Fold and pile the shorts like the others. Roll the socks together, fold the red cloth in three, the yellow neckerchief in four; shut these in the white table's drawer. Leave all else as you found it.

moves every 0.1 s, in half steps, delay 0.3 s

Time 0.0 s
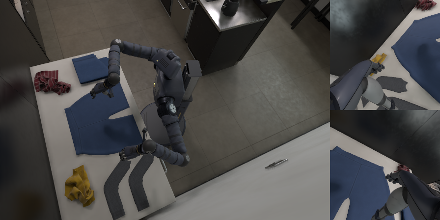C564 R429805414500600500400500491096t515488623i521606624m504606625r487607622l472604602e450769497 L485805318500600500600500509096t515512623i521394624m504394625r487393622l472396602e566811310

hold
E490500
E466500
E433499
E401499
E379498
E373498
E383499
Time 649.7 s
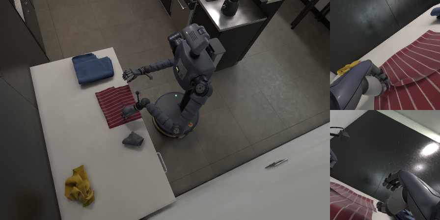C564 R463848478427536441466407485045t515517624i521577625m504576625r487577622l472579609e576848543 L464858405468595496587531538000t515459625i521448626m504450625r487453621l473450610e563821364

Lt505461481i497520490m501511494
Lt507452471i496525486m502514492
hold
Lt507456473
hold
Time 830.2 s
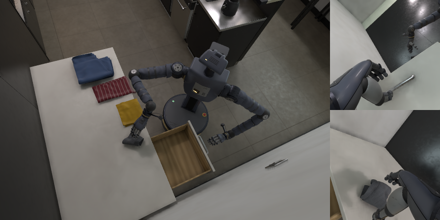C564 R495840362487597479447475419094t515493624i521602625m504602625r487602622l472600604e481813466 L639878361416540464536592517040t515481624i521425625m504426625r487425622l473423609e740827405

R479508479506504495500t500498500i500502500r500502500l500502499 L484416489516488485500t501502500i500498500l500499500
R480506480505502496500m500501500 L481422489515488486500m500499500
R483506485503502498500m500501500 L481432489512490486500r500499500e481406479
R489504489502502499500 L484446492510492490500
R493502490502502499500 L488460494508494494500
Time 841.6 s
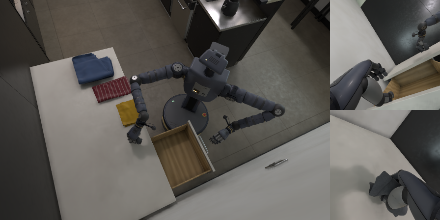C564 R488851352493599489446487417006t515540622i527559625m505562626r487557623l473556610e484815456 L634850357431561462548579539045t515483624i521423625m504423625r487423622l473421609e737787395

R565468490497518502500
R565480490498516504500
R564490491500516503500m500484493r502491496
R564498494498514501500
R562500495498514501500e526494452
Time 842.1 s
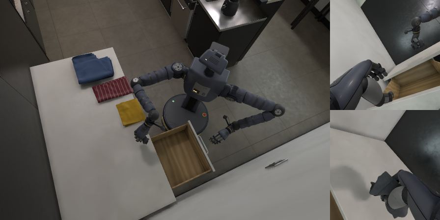C564 R502839350490599487436484425006t513540622i521560625m505562626r486557623l472556610e487811446 L634850357431561462548579539045t515483624i521423625m504423625r487423622l473421609e737787395

R563502497498512501500
R565502496500512503500
R568506496500512503500
R568510496498514501500
R569512498500514500500e542504453
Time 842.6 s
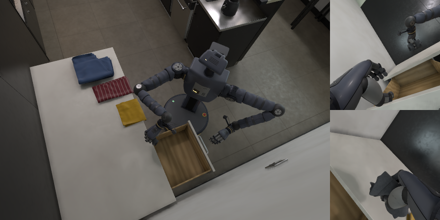C564 R518838349486598487427481434006t513540622i522560625m504562626r487555622l473556610e493811433 L634850357431561462548579539045t515483624i521423625m504423625r487423622l473421609e737787394

R564514498500512500500e540488457
R557514499500510500500e535478463
R546512500501508502500e528480471
R533508500e523484477
R520506500500502500500e515490486
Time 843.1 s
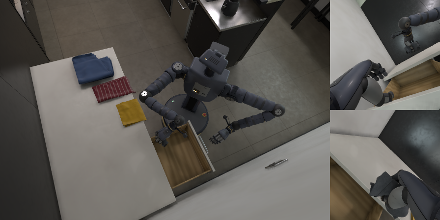C564 R536841348484598488420480443006t513540622i522560625m504562626r487555622l473556610e504811420 L634850357431561462548579539045t515483624i521423625m504423625r487423622l473421609e737788395

Re506496495
hold
hold
R500502500
hold
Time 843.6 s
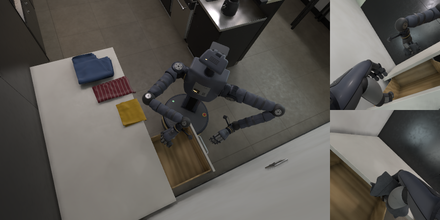C564 R544843348482598489418479446006t513540622i522560625m504562626r487555622l473556610e509807415 L634850357431561462548579539045t515483624i521423625m504423625r487423622l473421609e737788395

hold
R501506502
R504516502e503496498
R506528501e503490498
R507536500e500486497
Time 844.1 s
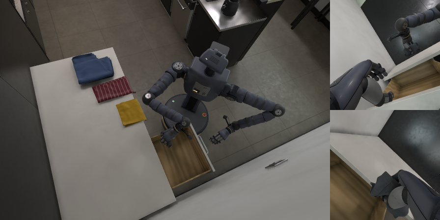C564 R544843348483598489418480446006t513540622i522560625m504562626r487555622l473556610e509807415 L634850357431561462548579539045t515483624i521423625m504423625r487423622l473421609e737788395

R507546502500498500500e502492499
R506552501e503506498
R506554501 L500498500499500498500
R506560501500498500500
R503552498
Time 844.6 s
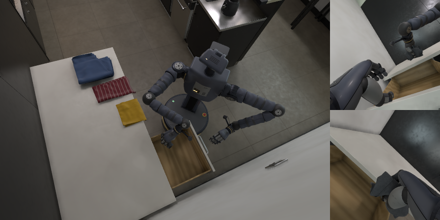C564 R546852348483598489419479446006t513540622i522560625m504562626r487555622l473556610e510806415 L634850357430561462548579539045t515483624i521423625m504423625r487423622l473421609e737788395

R502556499
R502556499
R500556500500498500500e506524501
R500554500e504520502
R497552500e506522501
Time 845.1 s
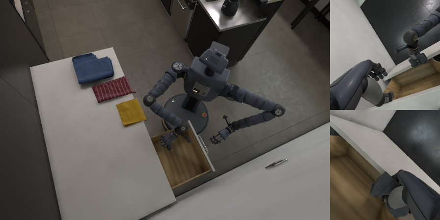C564 R547868348483598489419479445006t513540622i522560625m504562626r487555622l473556610e511813415 L634850357431561462548579539045t515483624i521423625m504423625r487423622l473421609e737788395

R494554499
R492554496
R489554496498502501500
R486554495
R482552493498500501500
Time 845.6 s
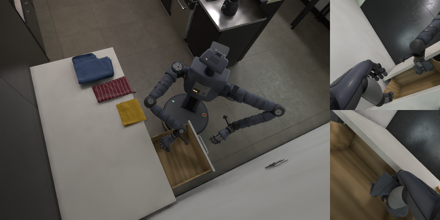C564 R546882347483598489420479444006t513540622i522560625m504562626r487555622l473556610e512820415 L634850357431561462548579539045t515483624i521423625m504423625r487423622l473421609e737788395

R478550491
R481546492498500501500
R485538494
R489526496
R490518497
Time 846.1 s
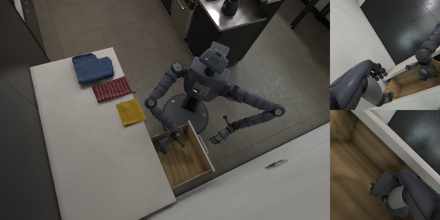C564 R541898345482598488420478444006t513540622i522560625m504562626r487555622l473556610e514829417 L634850357431561462548579539045t515483624i521423625m504423625r487423622l473421609e737788395

R494510499
hold
hold
hold
hold
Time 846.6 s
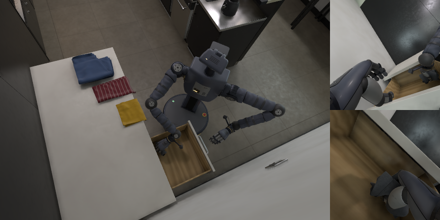C564 R539902345482598487420478444006t513540622i522560625m504562626r487555622l473556610e515831418 L634850357431561462548579539045t515483624i521423625m504423625r487423622l473421609e737788395

R499508498500500497500
R496516498502500496500
R496520498504500495500
R497518500504502495500
hold
R500502500502500499500
hold
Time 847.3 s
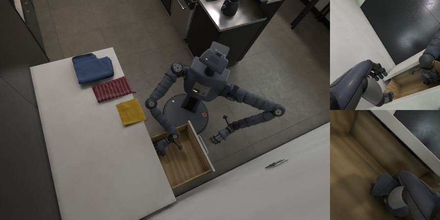C564 R539906344485598490419482444006t513540622i522560625m504562626r487555622l473556610e515833418 L634850357431561462548579539045t515483624i521423625m504423625r487423622l473421609e737788395

hold
hold
R500500500t507534481i497477490m500485494
Rt506531484i498480491m500486494r501494497
R500500500t505523490i496485494m500489495r501497498l500501500
Rt502506498i494495498m501495497r500503499l500506500
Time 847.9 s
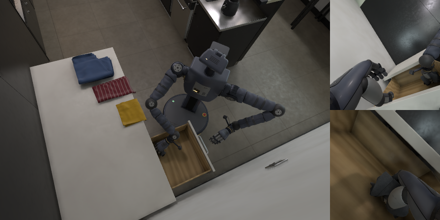C564 R539906344486598490419483444006t513540622i523560625m504562626r487555622l473556610e515833418 L634850357431561462548579539045t515483624i521423625m504423625r487423622l473421609e737788395

R500500500500500497500t502493502i496502500m501500499r500507500l499508500
Rt502491502i498503500r500507500l500506499
Rt502489501i499506500m501504499r500509500l500507500
R500498500i499504500r500504500l500504500
Rt501491500i499507500m500506500r500505500l500506500
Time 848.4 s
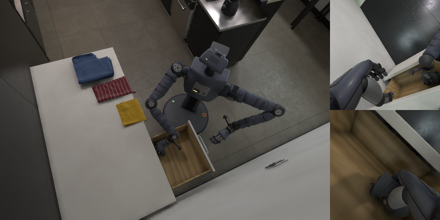C564 R539906344487599490419484444012t514535624i522561625m504562626r487560622l472562610e515833418 L634850357431561462548579539045t515483624i521423625m504423625r487423622l473421609e737788395

Ri500504500
Rt500493499i500504500m499504500r500505500l500505500
R500500500502500499500t499498500i501503500m500504500r500504500l500505500
Rt499499500i500504500m500504500r500505500l500505500
Rt499499500i500505500m500505500r500505500l500505500
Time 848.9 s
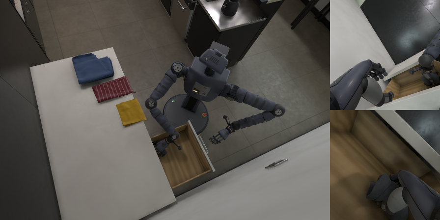C564 R539906344487599491419484444032t516522625i520569625m504569625r487569622l472570609e515833418 L634850357431561462548579539045t515483624i521423625m504423625r487423622l473421609e737788395

R500498500t500498500i500504500m500504500r500504500l500504500
Rt500497500i500503500m500503500r500503500l500503500
Rt500496500i500504500m500504500r500504500l500504500
R498500501502500499500
Rt500495500i500505500m500505500r500505500l500505500
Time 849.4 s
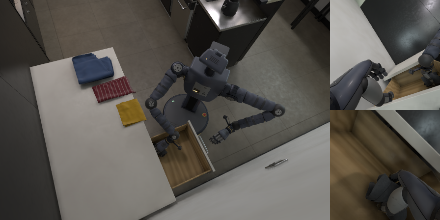C564 R539906344487599491419485444042t515518624i521575626m504575625r487576622l472577609e515833418 L634850357431561462548579539045t515483624i521423625m504423625r487423622l473421609e737788395

R500498500t500497500m500503500
Rt500495500i500505500m500505500r500505500l501504500
Rt500497500i500503500m500503500l500503500
Rt500495500i500505500m500505500r500505500l500505500
R500498500i500503500r500503500l500503500
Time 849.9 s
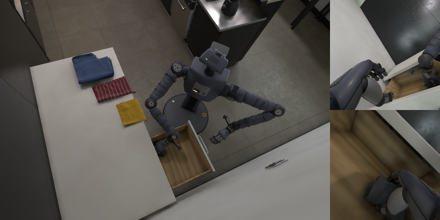C564 R539906344488599492419485443053t515513624i521581626m504581625r487582622l472584609e514832418 L634850357431561462548579539045t515483624i521423625m504423625r487423622l473421609e737788395

R500492500t500496500i500504500m500504500r500503500l500503499
R500486500t500496500i500503500m500503500r500503500l500502499
R501478502i500503500m500503500r500503500l500503499
R504470502498500501500t500497500i500503500m500503500r500503500l500503499
R507458502497500502500l500501500e492476496
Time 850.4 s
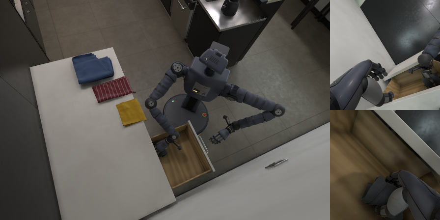C564 R539905344488599492419485443066t515507624i521587626m504587625r487587622l472589609e514832418 L634850357431561462548579539045t515483624i521423625m504423625r487423622l473421609e737788395

R509450505496500505500
R513446507498500507500
R519446508495500506500
R523446510495500506500
R525448513496498505500t500501500e501474489
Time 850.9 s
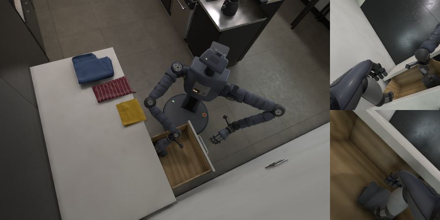C564 R540895345485598490419482444072t515503624i521590626m504590625r487591622l472592608e512827418 L634850357431561462548579539045t515483624i521423625m504423625r487423622l473421609e737788395

R528450516498498504500i500499500
R530452520498498504500t500501500i500501500r500499500
R529454521498498504500t500505500i500498500m500498500
R526452520498496504500t500501500i500501500m501500500l500499500
R520452520498496504500t500504500i500498500m500498500
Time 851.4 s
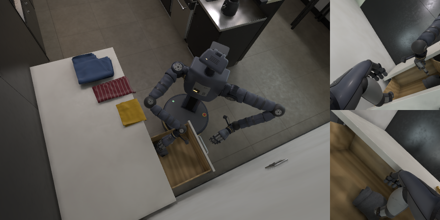C564 R548879349480597486421475444071t515504624i521590626m504590625r487591622l472592608e512821415 L634850357431561462548579539045t515483624i521423625m504423625r487423622l473421609e737788395

R513452517498496504500t500498500m500499500
R507450520496496505500l500499500e492470499
R506450521496494505500t500498500r500499500
R504450522496492505500
R501450524496492505500r500499500e486460505
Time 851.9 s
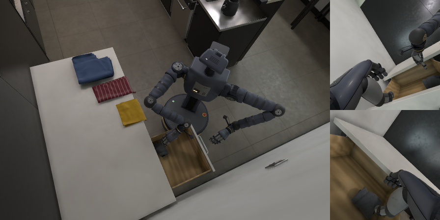C564 R552867353477596483424471442068t515506625i521589626m504589625r487590622l472591608e512817414 L634850357431561462548579539045t515483624i521423625m504423625r487423622l473421609e737788395

R499450528496492505500t500505500i500498500m500498500e484434505
R498450530495490504500t500501500i500499500m500499500r500499500e489420506 Le499500498
R496450531496490505500t500506500i500497500m500498500e490416510
R494450532496490505500t500500499i500501500m500499500l500500501e489414516
R493456530496490505500t500499500i500500499r500499500l500499501e492424519
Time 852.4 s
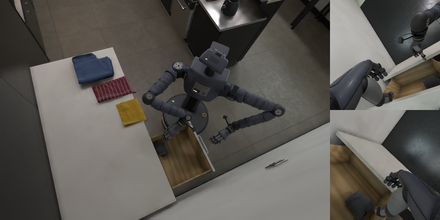C564 R553854360474594477430465438066t515507625i521587626m504588625r487589622l472590608e509806415 L634850357431561462548579539045t515483624i521423625m504423625r487423622l473421609e737788395

R491462525496492505500t500497500i500501500l500499501e495436519
R493472518497494502500e498450517
R495480514498496501500e494466515
R498490507e496484508
Re501492502
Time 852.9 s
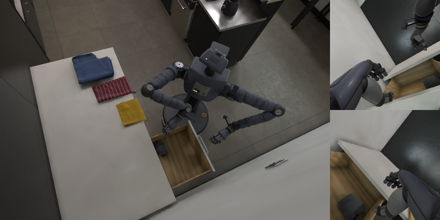C564 R551842367473591470438460433065t515507624i521587625m504587625r487588622l472589609e506783420 L634850357431561462548579539045t515483624i521423625m504423625r487423622l473421609e737787394

hold
R500500500
hold
R500490500e498494501 L498492501e501494502
R500476500e498480501 L498476501e501480502
R500462500e498464501 L500460500e500462500
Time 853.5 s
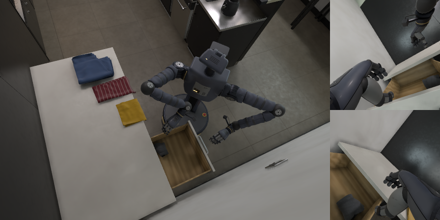C564 R551840368473591470438459433065t515507624i521587626m504587625r487588622l472589609e506781421 L634850357431561462548579539045t515483624i521423625m504423625r487423622l473421609e737787394

R500450500e497454502 L501450502e497446500
R500450500e498454504 L501450502e497448500
R500456500e498458501 L500456500e500456500
R500460500e498458501 L500458500e500460500
R500462500e498460501 L500462500e500462500
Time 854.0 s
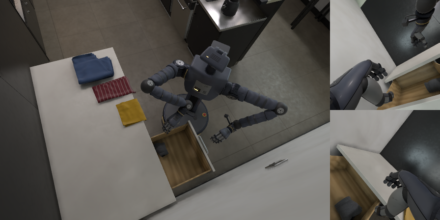C564 R551833368473591470438459433065t515507624i521587626m504587625r487588622l472589609e506774422 L634843357431561462548579539045t515483624i521423625m504423625r487423622l473421609e737780395

R501466502e500466500 L500466500e502468499
R501464502e500464500 L498466501e502468499
R500462500e498462501 L500464500e500464500
R500468500e498466501 L500468500e502468499
R498480501e500474497 L500478500e506484501
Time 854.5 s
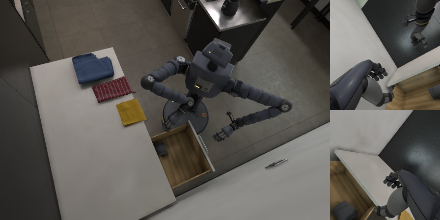C564 R551822368473591470438459433065t515507624i521587626m504587625r487588622l472589609e506763422 L634832357431561462548579539045t515483624i521423625m504423625r487423622l473421609e737769395

Le507496502
L500500500
hold
hold
hold
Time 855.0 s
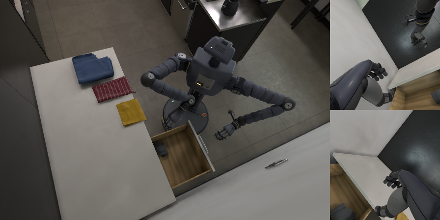C564 R550815368473591470438459433065t515507624i521587626m504587625r487588622l472589609e506756421 L634825357431561462548579539045t515483624i521423625m504423625r487423622l473421609e737763395

R489506499497500502500i500499500
R478516497495500504500t500501500i500501500r500499500
R465526497493502508500i500499500
R452532497490502510500i500501500l500499500
R440540498487502513500t500505500i500498500m500499500
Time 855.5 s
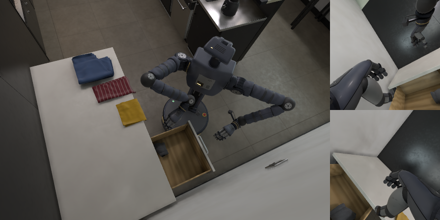C564 R550816368472591469439458433065t515507624i521587626m504587625r487588622l472589609e506756421 L634825357431561462548579539045t515483624i521423625m504423625r487423622l473421609e737763395

R432548504485504514500t500501500r500499500e479526516
R435550510484506515500t500505500i500497500m500498500e481526512
R438546515484504515500t500499500i500501500m500499500r500499500l499503499e486530511
R446546519485504514500i500499500
R453544524485506514500t500498500i500499500m500499500r500499500l500498500e484552512
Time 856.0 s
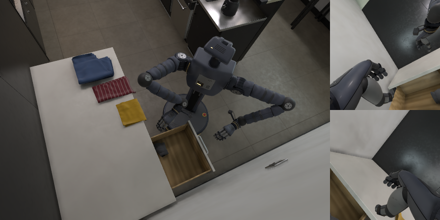C564 R534827368461583461442445440061t515510624i521586626m504586625r487586622l473585610e500763426 L634825357431561462548579539045t515483624i521423625m504423625r487423622l473421609e737763395

R464542532485506514500e481570517
R478542534489504511500t500501500i500501500m500499500r500498500l499504498e474588532
R504538525492498503500i500499500m500499500r500499500l499506498e466622564
R499520518495500504500l499506498e465648602
R480504520495504509500l499504498e476614600
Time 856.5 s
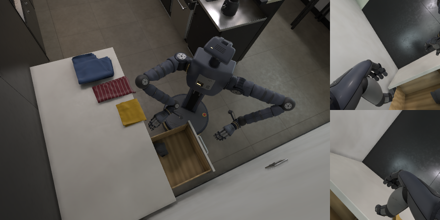C564 R522837373451573452447431450060t515509624i521585626m504585625r487585622l474580611e496774429 L634825357431561462548579539045t515483624i521423625m504423625r487423622l473421609e737763395

R479504521495504509500e489560561
R492506516495502506500e498530530
R495508514495502504500e499518518
R495510516495502504500r500499500l499505498e499518518
R490520536493502508500i500499500l499504499e497526532
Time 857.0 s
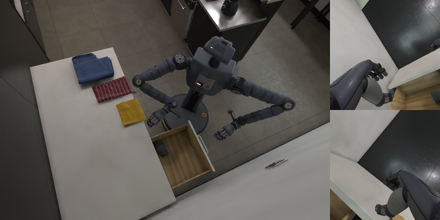C564 R519842379445567450451426455059t515510624i521584626m504584625r487584622l474582611e490802448 L634825358431561462548579539045t515483624i521423625m504423625r487423622l473421609e737763395

R483528556490504510500t500501500m500499500l499505498e499540554
R480532569489506511500l499502499e500548576
R481532573487506513500r500499500l499504499e505548585
R481534573490506513500i500499500m500499500l499501499e508542585
R482534572490506513500t500501500i500498500m500498500r500498500l499504498e512538581
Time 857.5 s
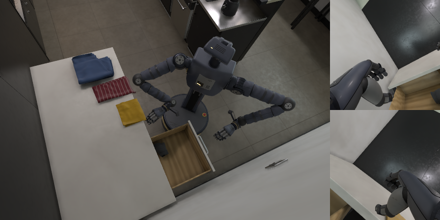C564 R516847389439559447455420461058t515511624i521583626m504583625r487584622l473584611e490812461 L634825357431561462548578539045t515483624i521423625m504423625r487423622l473421609e737763395

R482534569491508512500t500505500r500499500l499500499e517536578
R484534568493508510500t500502500i500498500m500498500r500498500l499504499e520532575
R486536567493510510500t500506500i500497500m500498500l499500498e525532572
R487536565493512510500t500499500i501500500m500499500l499505498e531532570
R491532557495512509500t500499500i500499500l500497499e535530562
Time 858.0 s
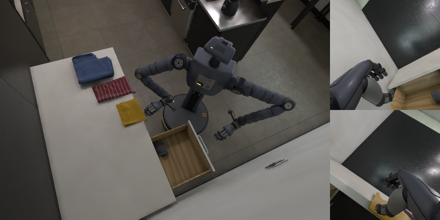C564 R511854406431548447462412471055t515512624i521582626m504582625r487582622l473583611e492820478 L634825357431561462548579539045t515483624i521423625m504423625r487423622l473421609e737763395

R494528548495512506500t500499500m500499500r500499500l500499499e532524551
R494522535496510505500e525518536
R497516525e518512527
R500508513e509508515
R499502506500502500500
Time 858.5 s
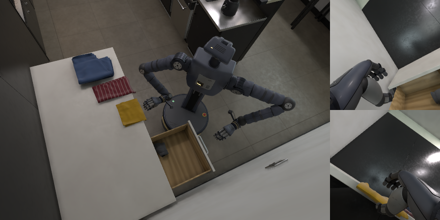C564 R507863423421538452467408480051t515514624i521580626m504580625r487580622l473582609e501828497 L634825357431561462548579539045t515483624i521423625m504423625r487423622l473421609e737763395

hold
hold
R496502495t500499500m500501500
R492502493500502500500t500498500i500501500m500502500r500501500l500501500e505504504
R487502490500504500500e509506505
